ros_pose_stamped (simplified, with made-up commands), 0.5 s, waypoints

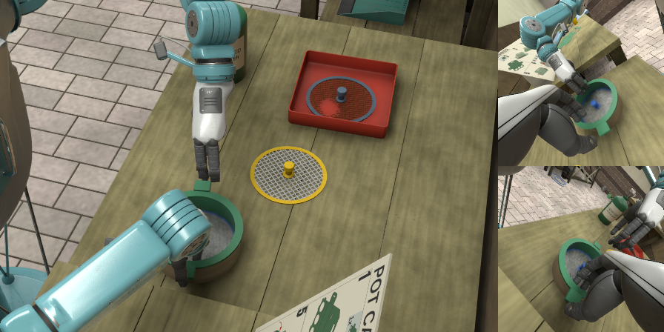R 450 116 58, 3 -11 -99, -32 94 -12, 34, tips 15 19 125, 25 67 126, 4 69 125. L 399 278 109, 0 0 -100, -49 87 0, 39, tips 15 -20 124, 21 -74 125, 4 -74 125. Base. Camera 822 -408 983, -30 60 -74, 89 45 0
right_pose: {position: {x: 0.4498, y: 0.1164, z: 0.0580}, orientation: {x: -0.165, y: 0.985, z: -0.058, w: 0.007}}
right_gripper: {position: 0.0338}
right_thumb: {thumb_x: 0.0148, thumb_y: 0.0192, thumb_z: 0.1247}
right_index: {index_x: 0.0245, index_y: 0.0673, index_z: 0.1256}
right_middle: {middle_x: 0.0040, middle_y: 0.0687, middle_z: 0.1252}
left_pose: {position: {x: 0.3991, y: 0.2780, z: 0.1094}, orientation: {x: 0.253, y: -0.967, z: 0.000, w: 0.000}}
left_gripper: {position: 0.0385}
left_thumb: {thumb_x: 0.0153, thumb_y: -0.0204, thumb_z: 0.1242}
left_index: {index_x: 0.0212, index_y: -0.0740, index_z: 0.1251}
left_middle: {middle_x: 0.0042, middle_y: -0.0738, middle_z: 0.1252}
base: {forward: 0.0000, left: 0.0000, turn_left: 0.000}

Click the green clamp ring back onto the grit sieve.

right_pose: {position: {x: 0.4529, y: 0.1071, z: 0.1209}, orientation: {x: -0.165, y: 0.985, z: -0.058, w: 0.008}}
right_gripper: {position: 0.0551}
right_thumb: {thumb_x: 0.0148, thumb_y: 0.0115, thumb_z: 0.1247}
right_index: {index_x: 0.0224, index_y: 0.0815, index_z: 0.1256}
right_middle: {middle_x: 0.0040, middle_y: 0.0816, middle_z: 0.1252}
left_pose: {position: {x: 0.4038, y: 0.2951, z: 0.1451}, orientation: {x: 0.254, y: -0.967, z: 0.000, w: 0.001}}
left_gripper: {position: 0.0396}
left_thumb: {thumb_x: 0.0154, thumb_y: -0.0196, thumb_z: 0.1242}
base: {forward: 0.0001, left: 0.0000, turn_left: 0.000}
